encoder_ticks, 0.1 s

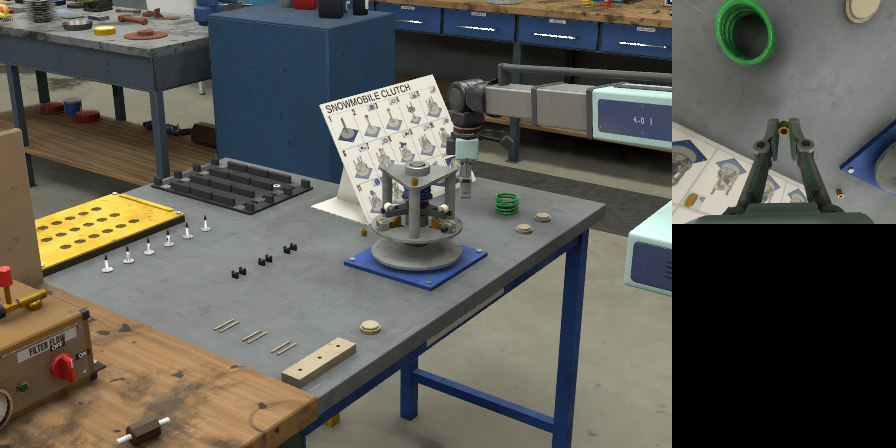R joints 22 82 144 144 0 -82 -56, 735 -284 66, 0 0 -100, -55 83 0, 12. Torso joints 701. Base. Camera -333 1516 795, 59 -72 -36, -78 -62 -2
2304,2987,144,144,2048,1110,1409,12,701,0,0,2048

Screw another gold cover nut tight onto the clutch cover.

2271,3025,123,123,2048,1071,1155,0,701,0,0,2048
